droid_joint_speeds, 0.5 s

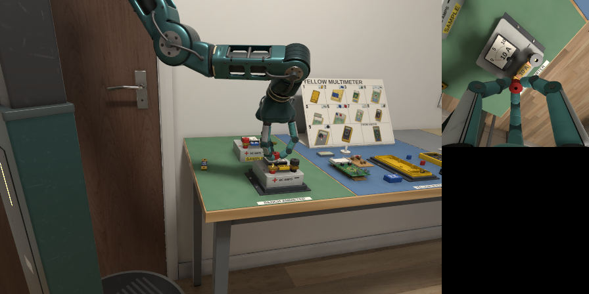R joints 64 26 65 36 -107 62, 323 -356 104, 5 -7 -100, -53 -85 3, 19, tips 0 -17 152, 16 9 152, -15 9 153. Torso joints 826. Base. Camera -276 -637 352, 74 58 -34, 62 -78 3

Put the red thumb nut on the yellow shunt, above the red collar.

[0.02, 0.13, -0.24, -0.02, -0.01, 0.01, 0.98, 0.000, -0.008, 0.004, 0.010, 0.006, 0.006, -0.010, 0.006, 0.006, 0.000, 0.000, 0.000, 0.000]
